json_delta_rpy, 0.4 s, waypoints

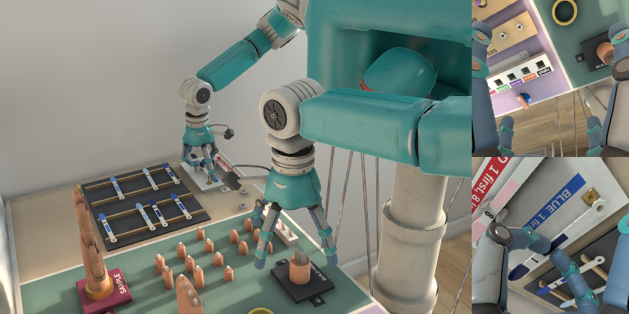R 79 -566 37, -1 -3 -100, 94 -35 0, 5, tips 0 -10 112, 91 0 113, 0 9 112, -87 0 116. L 350 -46 211, 0 0 -100, 0 -100 0, 126, tips 0 73 123, 73 0 123, 0 -73 123, -73 0 123. Base. Camera 817 310 666, -62 -62 -47, -69 72 -4

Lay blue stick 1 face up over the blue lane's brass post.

{"right": {"position": {"x": 0.6, "y": -2.3, "z": -6.9}, "grip": 0.00, "thumb": {"thumb_x": 0.0, "thumb_y": 2.6, "thumb_z": -2.0}, "index": {"index_x": -0.2, "index_y": 0.0, "index_z": 0.3}, "middle": {"middle_x": 0.0, "middle_y": -3.8, "middle_z": -3.3}, "ring": {"ring_x": 0.1, "ring_y": 0.0, "ring_z": 0.1}}, "left": {"position": {"x": 0.3, "y": -0.1, "z": -0.1}}}
